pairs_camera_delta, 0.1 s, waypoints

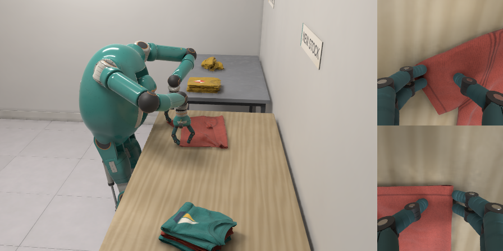R -27 81 2174, 6 92 39, -100 5 3, 36, tips 0 -27 145, 12 26 146, -12 26 147. L -82 -36 2453, 0 92 40, 100 0 0, 40, tips 0 29 146, 12 -28 146, -12 -28 147. Base. Camera 945, 1 -92 -39

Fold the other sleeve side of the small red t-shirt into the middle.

R: position x=+1 y=+5 z=+2 rotation rx=+0.0 ry=+0.2 rz=+0.1 grip=+1 index index_x=+0 index_y=+0 index_z=+0 middle middle_x=+0 middle_y=+0 middle_z=+0 | L: position x=+0 y=+4 z=+2 rotation rx=+0.1 ry=+0.1 rz=-0.2 grip=-1 thumb thumb_x=+0 thumb_y=+0 thumb_z=+0 index index_x=+0 index_y=+1 index_z=+0 middle middle_x=+0 middle_y=+0 middle_z=-1 | base forward=-1 left=+0 turn_left=+0.0
